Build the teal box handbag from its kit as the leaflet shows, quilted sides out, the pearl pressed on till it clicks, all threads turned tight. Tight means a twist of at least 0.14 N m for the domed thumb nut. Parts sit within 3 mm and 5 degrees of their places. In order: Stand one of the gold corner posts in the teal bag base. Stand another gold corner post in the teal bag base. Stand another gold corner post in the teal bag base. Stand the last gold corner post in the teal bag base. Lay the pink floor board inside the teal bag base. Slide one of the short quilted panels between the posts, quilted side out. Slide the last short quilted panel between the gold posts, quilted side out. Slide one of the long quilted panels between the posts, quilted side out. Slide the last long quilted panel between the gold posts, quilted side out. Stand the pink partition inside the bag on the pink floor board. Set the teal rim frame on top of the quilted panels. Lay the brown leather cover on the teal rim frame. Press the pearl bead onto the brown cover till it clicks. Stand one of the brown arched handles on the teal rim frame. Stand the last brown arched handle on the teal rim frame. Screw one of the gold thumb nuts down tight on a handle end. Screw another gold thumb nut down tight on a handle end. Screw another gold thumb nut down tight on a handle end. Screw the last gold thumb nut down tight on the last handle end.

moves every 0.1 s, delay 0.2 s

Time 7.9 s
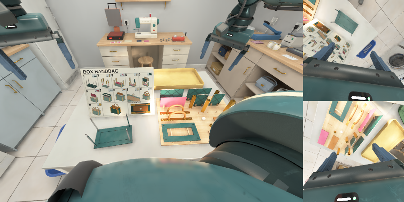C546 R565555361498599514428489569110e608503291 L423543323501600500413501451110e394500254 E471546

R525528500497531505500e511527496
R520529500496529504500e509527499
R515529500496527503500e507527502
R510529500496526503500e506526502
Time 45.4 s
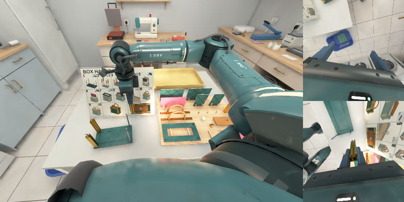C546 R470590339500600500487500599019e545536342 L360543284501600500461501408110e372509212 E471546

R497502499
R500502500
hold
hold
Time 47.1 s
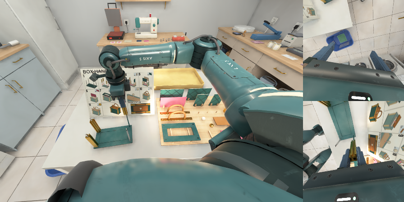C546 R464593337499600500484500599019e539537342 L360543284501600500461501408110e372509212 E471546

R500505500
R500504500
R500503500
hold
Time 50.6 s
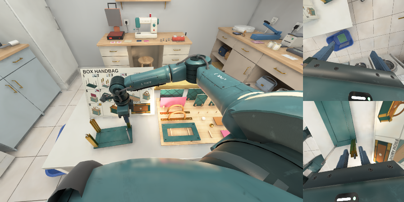C546 R464618337499600500483500599032e538551341 L360543284501600500461501408110e372509212 E471546

R507483502
R516493506500501500500
R530499510
R542500513500501500500e541493499
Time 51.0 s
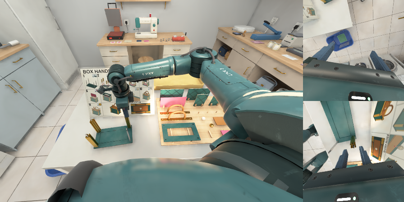C546 R466608337499600499483500599036e540545342 L360543284501600500461501408110e372509212 E471546

R552500515 Le500499500
R557500516500501499500
R559500517500502499500
R560501516
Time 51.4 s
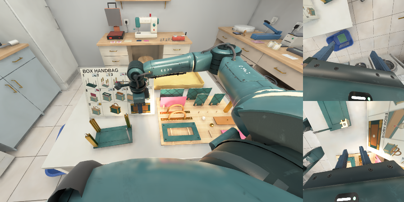C545 R491605343499600500485500599036e563540341 L367540284501600501460501408110e379507213 E471546

R559500515499501500500
R560500514499501500500
R560500514
R560500514500502499500
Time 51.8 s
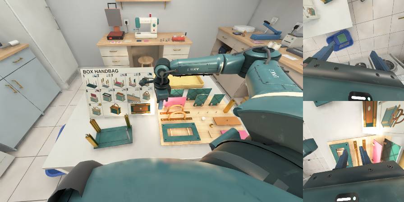C546 R510609350499600499487500599036e580542333 L360543284501600500461501408110e372509212 E471546

R560500513
R560500512
R560500512500501500500
R560500511500502499500
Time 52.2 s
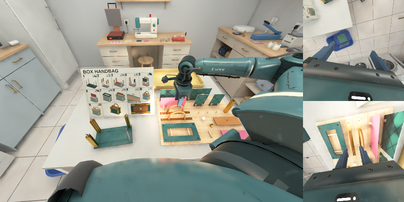C546 R536608356499600499489500599036e598541320 L360543284501600500461501408110e372509212 E471546

R560500511500502499500
R561500510
R561500509500501500500
R561500508
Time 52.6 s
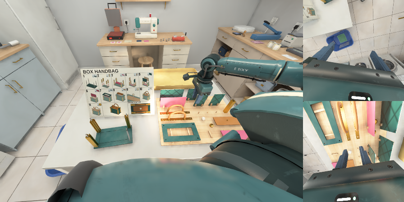C546 R561608360500600499491501600036e609539307 L360543284501600501461501408110e372509212 E471546

R561500508500502499500e511500480
R561500508e508501484
R561500507e506500487
R560500506500501500500e505499491
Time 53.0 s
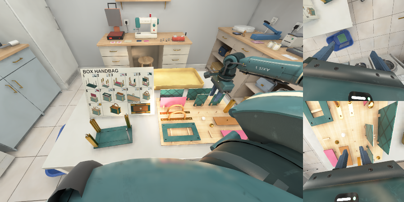C545 R594606364500600499493501600036e621536296 L367541284501600500460501408110e379507213 E471546

R555501505e503500495
R547501504501501499500e500500500
R534504503500501499500e501500501
R521508501e499501503
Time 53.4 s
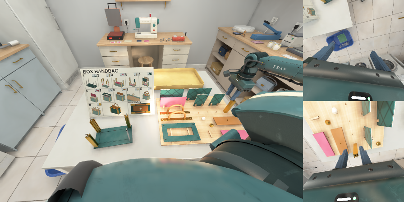C546 R611608366499600500494500600036e616538293 L360543284501600501461501408110e372509212 E471546

R509510501
R503511500
R501507500
R500502500
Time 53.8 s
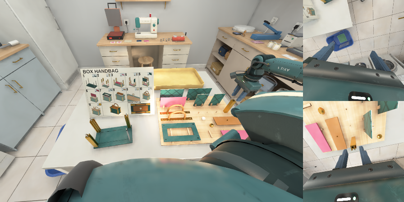C545 R626609366500600499495501600036e622536294 L367541284501600500460501408110e379507213 E471546

hold
hold
hold
R500503500501500500500
R499507500
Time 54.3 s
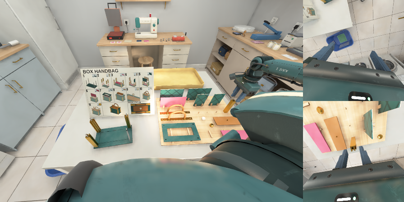C545 R626611366500600499495501600036e622536294 L367541284501600500460501408110e379507213 E471546

R499514500
R499521500
R499524500501501501500
R499523500
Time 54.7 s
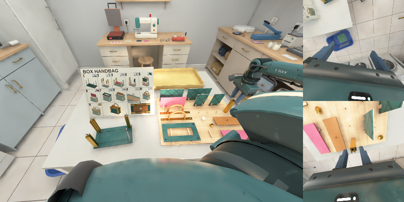C545 R626614367500600500495500600036e622536295 L367541284501600501460501408110e379507213 E471546

R500516499500500500500
R500509500
R500504500
hold
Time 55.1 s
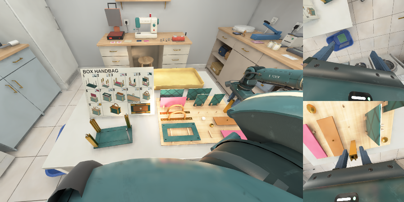C545 R626623366499600501496499600036e621537298 L367541284501600500460501408110e379507213 E471546

hold
R500500500500500500464
hold
hold
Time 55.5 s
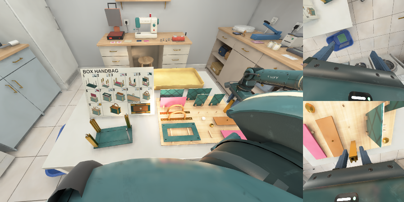C545 R626624366500600501496499600036e620537298 L367541284501600500460501408110e379507213 E471546

hold
hold
hold
hold
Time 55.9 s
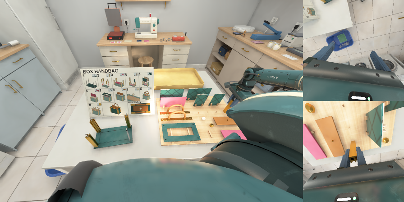C545 R626624366500600501496499600019e620537298 L367541284501600500460501408110e379507213 E471546

hold
R500497500
R500492500
R500481500
R498470500
R493460501500498500500
R484456503500496500500
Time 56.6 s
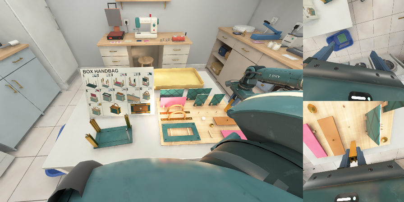C545 R626620366500600501496499600019e621536296 L367541284501600500460501408110e379507213 E471546

R470454504500492500500e503501495
R455455505500488500500e500502501
R443456505500484500500e496502509
R436461503499482500500
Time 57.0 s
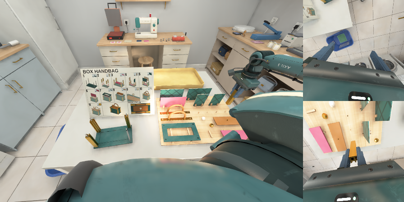C545 R619602367500600501489499599019e623535292 L367541284501600500460501408110e379507213 E471546

R433472501499481500500
R433483499500481501500
R434492496500481501500
R436497493499481500500
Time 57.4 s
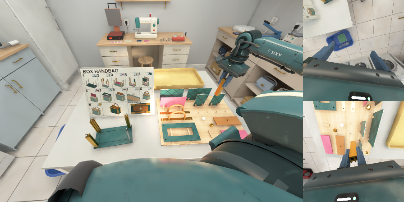C545 R593586368500600501465499594019e621536298 L367541284501600500460501408110e379507213 E471546

R437500491499481500500
R438501489500481501500
R438500486500481501500e480499526
R439499483500481500500e476496528 Le500498499
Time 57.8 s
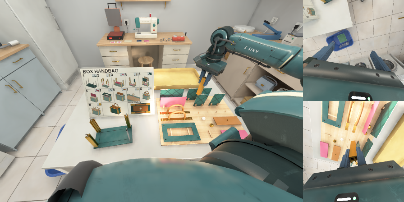C545 R566584366500600500440500580019e614536309 L367541284501600500460501408110e379507213 E471546

R440500481500481500500
R441500479500481500500
R442500476500481500500
R443500473500481501500
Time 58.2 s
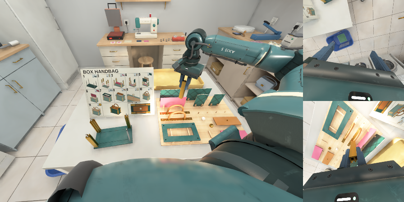C546 R533587359500600501420500560019e598538320 L360543284501600500461501408110e372509212 E471546

R444500471499481501500e461497525 Le500501500
R444499469499481500500e457494524
R445499466500481500500
R446500464500481500500
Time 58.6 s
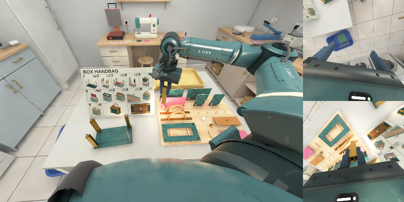C546 R509587348500600500407500536019e583538332 L360543284501600500461501408110e372509212 E471546

R447500461500481500500
R449500460500481500500
R453500461500483500500
R460500465499485501500
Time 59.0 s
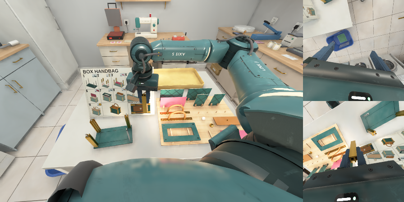C546 R486586333501600501400500508019e560536340 L360543284501600500461501408110e372509212 E471546

R472503474499489501500
R483507483500493501500
R492510492500497500500
R497511497
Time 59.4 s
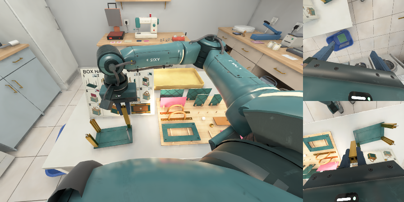C546 R469587318500600500401500486019e541537342 L360543284501600500461501408110e372509212 E471546

hold
R500502500
hold
hold
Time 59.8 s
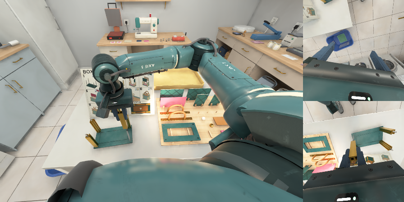C546 R467591316500600500401500484019e537539342 L360543284501600500461501408110e372509212 E471546

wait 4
R500501500
R500502501e501498501
R500504500500500501500e502498500
R500505500
R500506500
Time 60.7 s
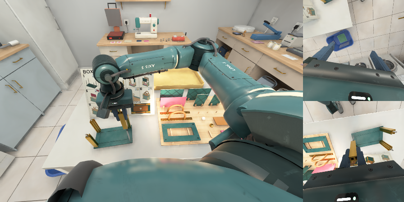C546 R467591316500600500401500484019e538539342 L360543284501600500461501408110e372509212 E471546

R500505500
R500505500
R500506500
R500506500
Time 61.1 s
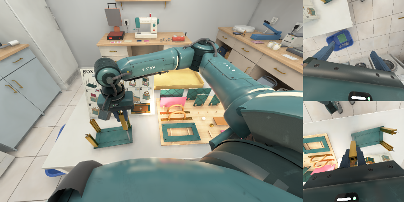C545 R474591316499600500401499484019e545537342 L367541284501600500460501408110e379507213 E471546

R500504500
R500502500
R500501500
hold
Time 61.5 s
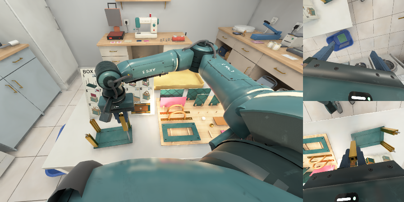C545 R474593316499600500401499484019e545538342 L367541284501600500460501408110e379507213 E471546

hold
R500503500
R500506500
R500513500
R500519500
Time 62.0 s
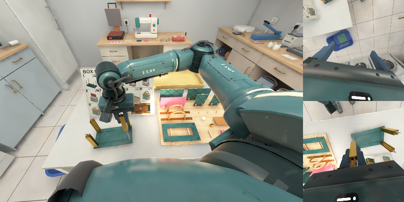C545 R474594316499600500401499484019e545538342 L367541284501600500460501408110e379507213 E471546

R500524500
R500526500
R500526499
R500526499
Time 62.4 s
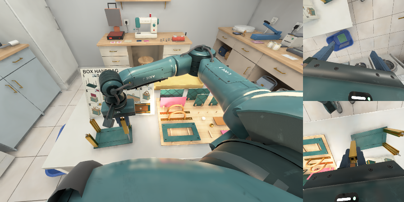C545 R474602316500600500401500484019e545542341 L367541284501600500460501408110e379507213 E471546

R500526500
R500526500
R500524500
R500521499
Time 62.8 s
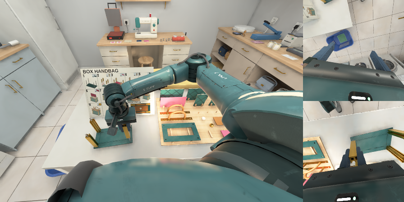C545 R474613316500600500401500484019e544548341 L367541284501600500460501408110e379507213 E471546

R500515500
R500509500
hold
hold
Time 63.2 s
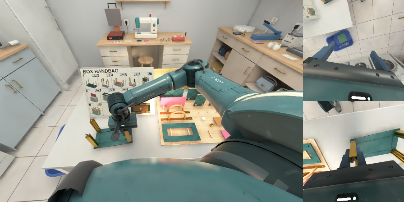C545 R473622316500600500401500484019e544553340 L367541284501600500460501408110e379507213 E471546

hold
R500501500500500500513
hold
hold
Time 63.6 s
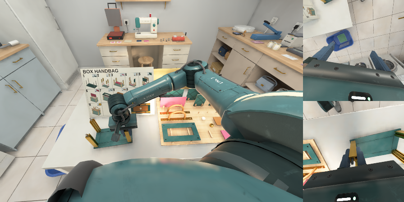C545 R473623316499600500401500484019e544553340 L367541284501600500460501408110e379507213 E471546

hold
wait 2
R501495500
R501489500
R500477500
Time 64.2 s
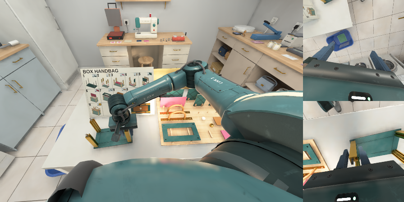C545 R474623316499600500401500484032e544553340 L367541284501600500460501408110e379507213 E471546

R499467500
R500466501
R503473502500501500534
R510484507500503500500
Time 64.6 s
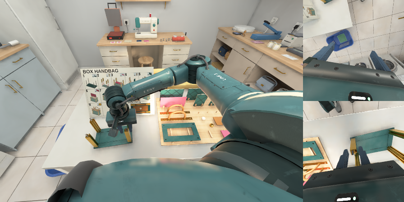C545 R473612316499600500401499484032e544549341 L367541284501600500460501408110e379507213 E471546

R519493514500506500500
R534499523499511500500
R547501529499516500500
R556501532499519500500
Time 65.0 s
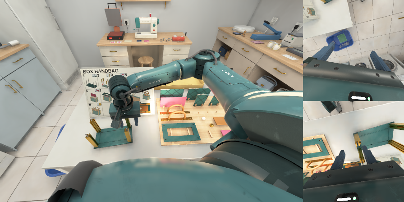C545 R479606320499600501400499491059e550545342 L367541284501600500460501408110e379507213 E471546

R560500532500520501500e565491484
R562500529500520501500
R562500526500520500500
R562500522499521500500
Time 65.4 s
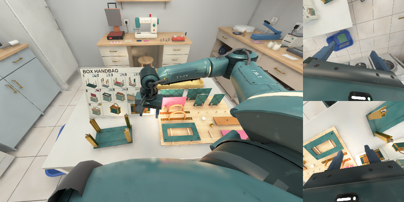C545 R503606334498600500402498518066e576543337 L367541284501600500460501408110e379507213 E471546

R562500518499521500500
R562500514499520500500
R563500510500520500500
R563500507500521500500
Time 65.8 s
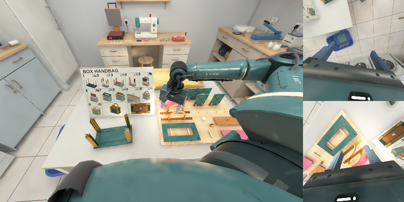C545 R530606343497600500412497547066e600540324 L367541284501600501460501408110e379507213 E471546

R563500503499521500500
R563500499499520500500
R564500495499520500500
R564500492499521500500e521492449
